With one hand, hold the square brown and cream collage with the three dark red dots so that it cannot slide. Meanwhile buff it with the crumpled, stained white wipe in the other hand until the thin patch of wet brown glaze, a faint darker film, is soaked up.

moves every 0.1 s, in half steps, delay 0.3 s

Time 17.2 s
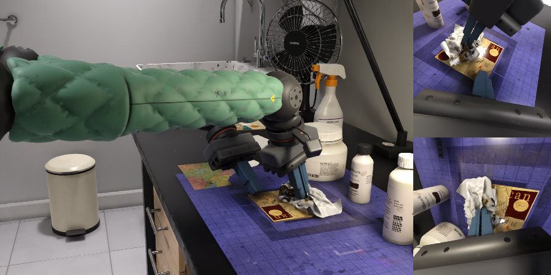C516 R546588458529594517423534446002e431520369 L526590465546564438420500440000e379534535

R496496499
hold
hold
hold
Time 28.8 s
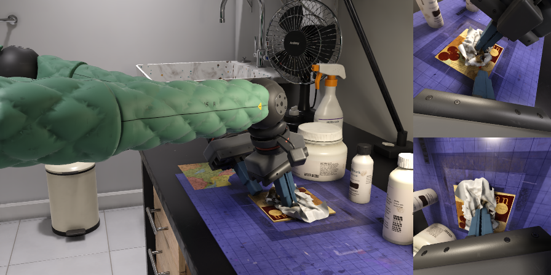C516 R540590453530594518423534447002e432523355 L526590465546564438420500440000e379534535

R492500494
R496498492
R500498493
R505500493499500502500
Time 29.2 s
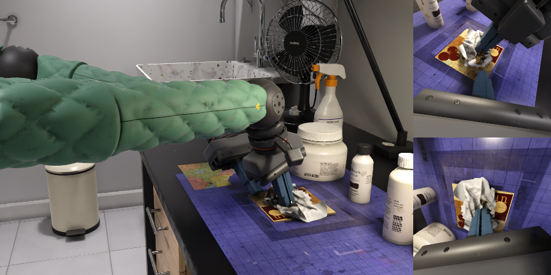C516 R539590453530594518423535447002e432523354 L526590465546564438420500440000e379534535

R505500496
R506498502
R504498505
R500500510
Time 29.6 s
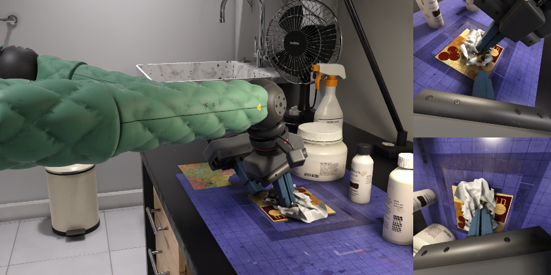C516 R539590452529594517422534447002e432523354 L526590465546564438420501440000e379534535

R496498509
R490498508
R488498504
R488498496
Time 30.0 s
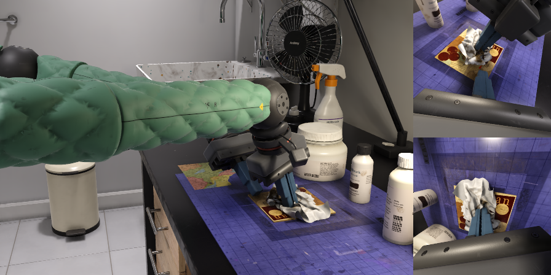C516 R540590453529594517422534447002e432523356 L526590465546564438420500440000e379534535

R490498493 L497504498
R495498489
R500500490
R506498492
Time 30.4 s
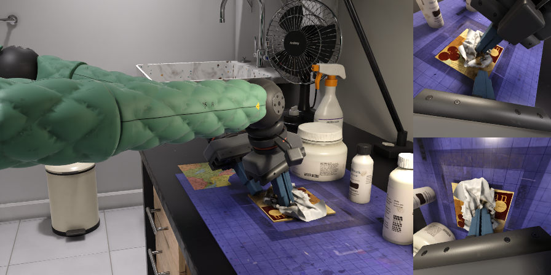C516 R538590453529594517423534447002e432523354 L526590465546564438420500440000e379534535

R508498496 L497506500
R509498501
R507498507
R501500513
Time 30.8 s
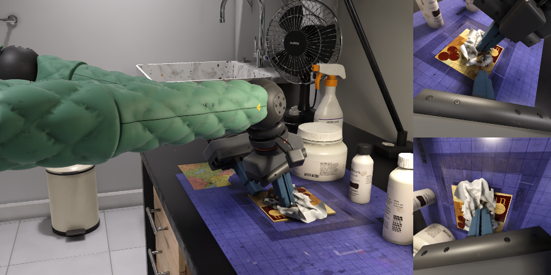C516 R539590452529594517422534447002e432523354 L526590465546564438420500440000e379534535

R494498513
R489498509 L497506498
R485500504
R485498497
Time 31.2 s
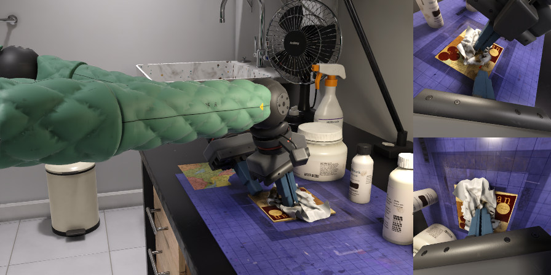C516 R540590454529594517422534447002e432523357 L526590465546564438420500440000e379534535

R487498491
R491498489
R496498488
R504498488
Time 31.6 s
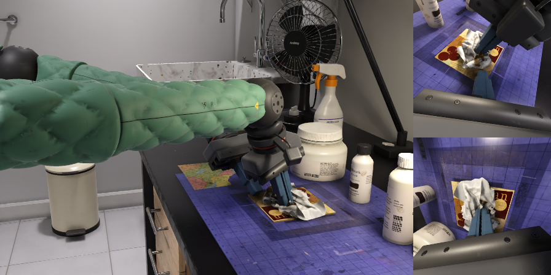C516 R538590454529594517423534447002e432523354 L526590465546564438420500440000e379534535

R507498490 L497504500
hold
L497506500
hold
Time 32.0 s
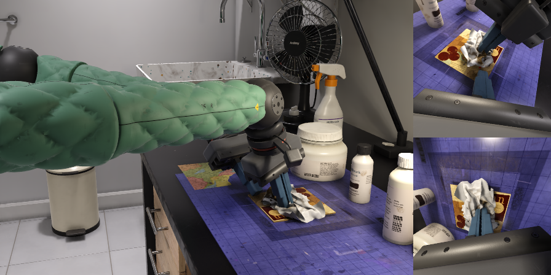C516 R538590452529594517422534447002e432524353 L525590465546564438420500440000e379534535

L497506498
hold
hold
hold
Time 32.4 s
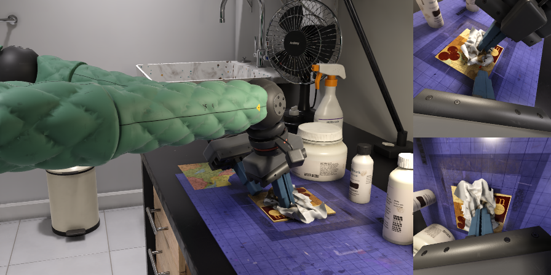C516 R539590452529594517422534447002e432524353 L526590465546564438420500440000e379534535

hold
R497478498
R493458500
R471448504500504503500
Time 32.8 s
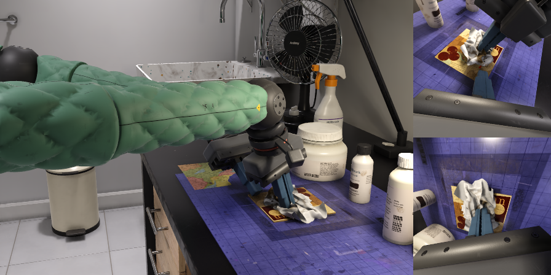C516 R539590452529594517422534447002e432524353 L525590465546564438420500440000e379534535

R441456508499508504500
R420474510500510507500e501494481 L497504498
R409492512500512507500 L498504499
R405504514499512509500
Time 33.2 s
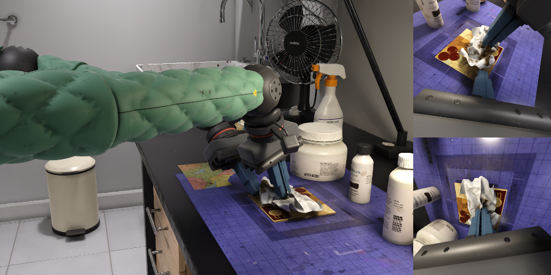C516 R533583452528595516421533449002e432520348 L525590465546564438420500440000e379534535

R410506513499510509500 L497506500
R429504511500508507500
R449502506501506506500
R473500503500504503500
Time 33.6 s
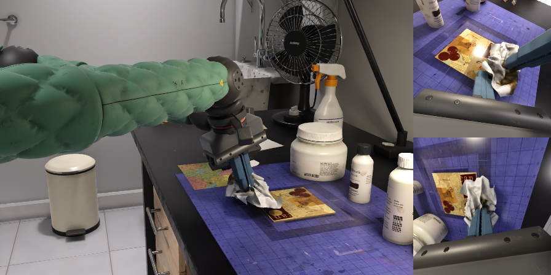C516 R515582455525596514415528455002e432520341 L526590465546564438420500440000e379534535

R489498502
hold
hold
hold
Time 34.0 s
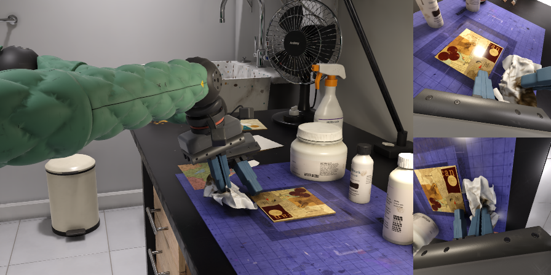C516 R508583455523596513413526458002e432521339 L525590465546564438420501440000e379534535

hold
hold
R520490499e502500528
R544484499e503498544
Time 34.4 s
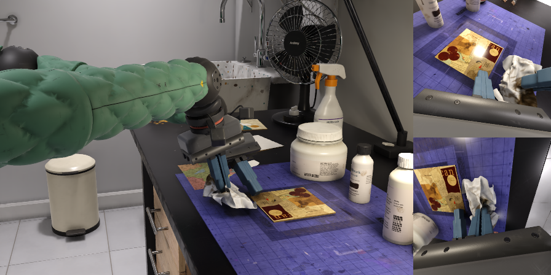C516 R508583456523596513413526458002e432520339 L525590465546564438420500440000e379534535

R569478499e503496558
R586480496e501502572
R594482498501494496500e501502582
R600488497501486491500
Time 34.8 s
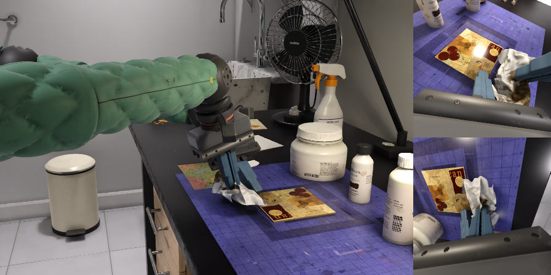C516 R516581455523597513413526458002e432518343 L525590465546564438420501440000e379534535

R600492497501484488500
R594496498501486488500
R574506498500488490500
R554520496500490493500 L497504498
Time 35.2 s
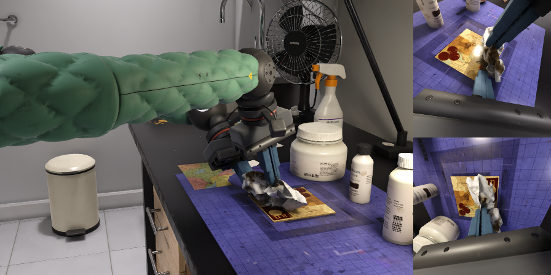C516 R537579455525596516417529452002e433518357 L526590465546564438420500440000e379534535

R529532496 L497504498
R510538497501498496500
R500538497
R498532496
